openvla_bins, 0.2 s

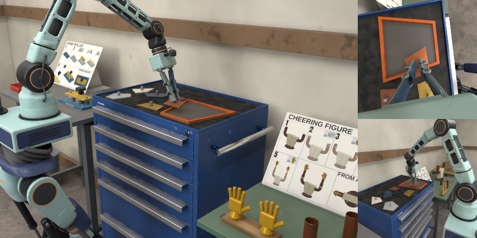R -20 -94 1599, 30 95 10, -59 27 -76, 12. Base. Camera 501, 0 -95 -33

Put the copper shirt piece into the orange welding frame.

130 133 128 127 133 130 0 128 128 128
